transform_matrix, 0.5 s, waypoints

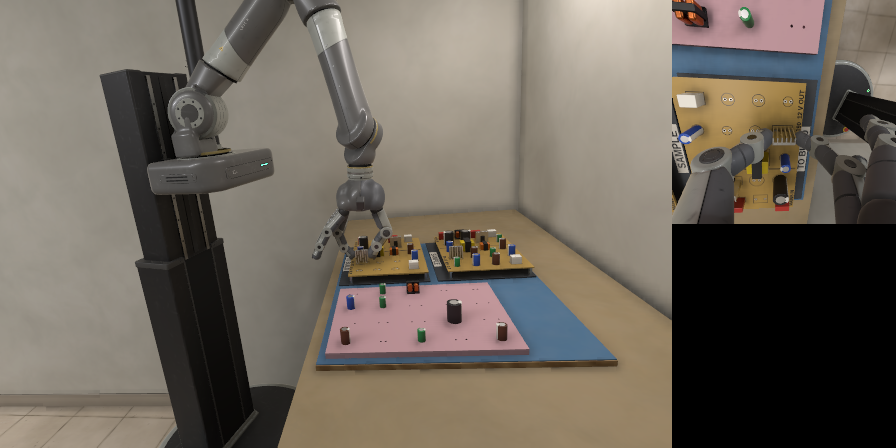R 447 41 70, -6 -2 -100, -95 -30 7, 26, tips 0 -26 176, 30 105 171, 0 23 178, -30 105 171. Base. Camera 780 -785 381, -42 87 -26, 91 40 -10
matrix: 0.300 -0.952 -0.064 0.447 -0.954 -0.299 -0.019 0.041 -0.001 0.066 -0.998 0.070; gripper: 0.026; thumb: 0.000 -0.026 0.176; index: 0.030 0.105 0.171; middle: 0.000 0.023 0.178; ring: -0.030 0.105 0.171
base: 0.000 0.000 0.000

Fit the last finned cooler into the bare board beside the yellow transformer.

matrix: 0.300 -0.952 -0.064 0.447 -0.954 -0.299 -0.019 0.040 -0.001 0.066 -0.998 0.066; gripper: 0.029; thumb: 0.000 -0.028 0.176; middle: 0.000 0.025 0.178
